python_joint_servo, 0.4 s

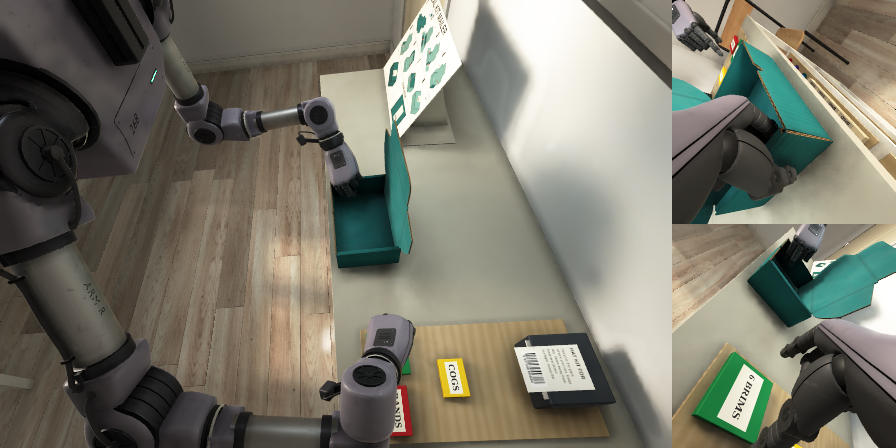R joints 3 38 81 -100 72 77, 455 -333 877, 31 1 -95, 12 99 5, 69, tips 15 -12 123, 25 101 126, 5 43 74, -11 40 66, -27 38 60. L joints -4 4 101 -144 78 83, 407 107 830, 35 10 -93, -4 100 9, 4, tips 14 -38 123, 21 -57 124, 5 -57 124, -12 -44 55, -28 -40 50. Torso joints 673. Base. Camera 389 -488 1559, -3 55 -83, 100 -6 -8
right.servo_j([0.054, 0.668, 1.407, -1.746, 1.253, 1.343])
right.gripper.move(0.069)
right.move_thumb(0.015, -0.012, 0.123)
right.move_index(0.025, 0.101, 0.126)
right.move_middle(0.005, 0.043, 0.074)
right.move_ring(-0.011, 0.040, 0.066)
right.move_little(-0.027, 0.038, 0.060)
left.servo_j([-0.078, 0.072, 1.758, -2.513, 1.353, 1.456])
left.gripper.move(0.004)
left.move_thumb(0.014, -0.038, 0.123)
left.move_index(0.021, -0.057, 0.124)
left.move_middle(0.005, -0.057, 0.124)
left.move_ring(-0.012, -0.044, 0.055)
left.move_little(-0.028, -0.040, 0.050)
torso.move(0.673)
base.move(0.000, 0.000, 0.000)

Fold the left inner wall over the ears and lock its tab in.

right.servo_j([0.060, 0.591, 1.259, -1.773, 1.213, 1.199])
right.gripper.move(0.061)
right.move_thumb(0.015, -0.005, 0.125)
right.move_index(0.025, 0.100, 0.126)
right.move_middle(0.005, 0.043, 0.075)
right.move_little(-0.027, 0.038, 0.059)
left.servo_j([-0.081, 0.077, 1.734, -2.510, 1.339, 1.447])
left.gripper.move(0.000)
left.move_thumb(0.018, -0.063, 0.113)
left.move_index(0.020, -0.048, 0.121)
left.move_middle(0.005, -0.045, 0.120)
left.move_ring(-0.012, -0.043, 0.055)
